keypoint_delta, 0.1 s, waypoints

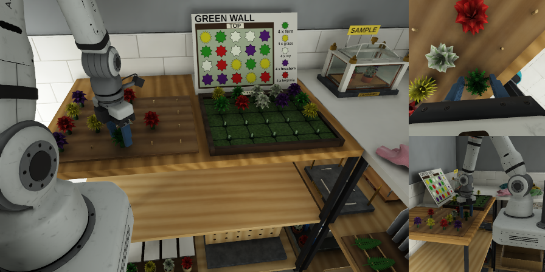R -231 455 564, 0 100 1, 79 0 -62, 55. Base. Camera 499, 1 62 78, 100 -2 0

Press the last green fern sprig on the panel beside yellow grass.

R500499500512501491489501509
